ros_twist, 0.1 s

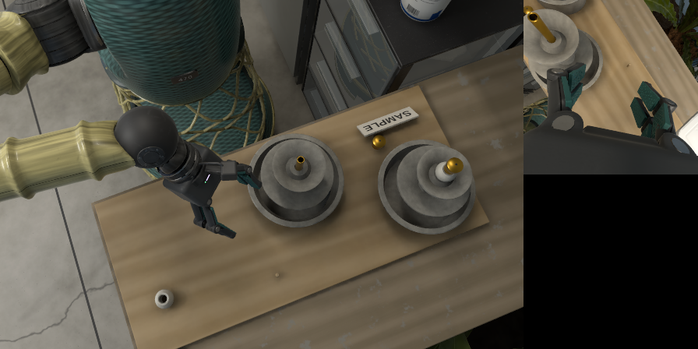R 535 11 989, 39 38 -84, 69 -73 0, 85. Camera 707 4 1800, -25 8 -97, 33 94 0

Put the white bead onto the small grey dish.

twist: {linear: {x: 0.074, y: -0.210, z: -0.091}, angular: {x: 0.01, y: -0.10, z: -0.07}}
gripper: {position: 0.067}
